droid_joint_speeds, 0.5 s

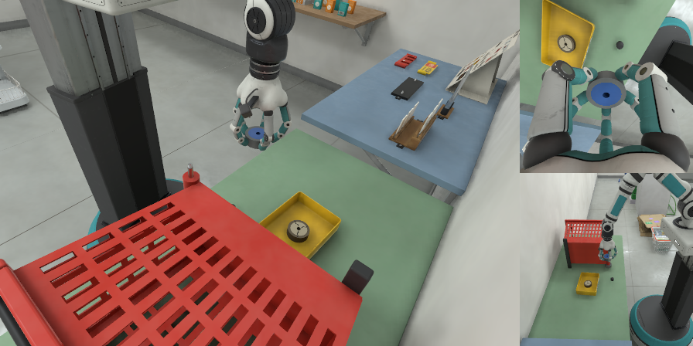R joints 10 42 113 1 24 -146, 526 -80 268, 0 1 -100, -71 71 0, 53, tips 0 -35 146, 33 -11 146, 20 28 146, -20 28 146, -33 -11 146. Torso joints 889. Base. Camera 758 -585 658, -29 68 -67, 88 47 9

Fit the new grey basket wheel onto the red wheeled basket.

[0.43, -0.27, 0.01, 0.00, 0.26, -0.43, 0.76, 0.000, 0.000, 0.000, 0.000, 0.000, 0.000, 0.000, 0.000, 0.000, -0.002, -0.003, 0.000, 0.000, -0.003, 0.001, 0.000, 0.000, 0.000, 0.000]
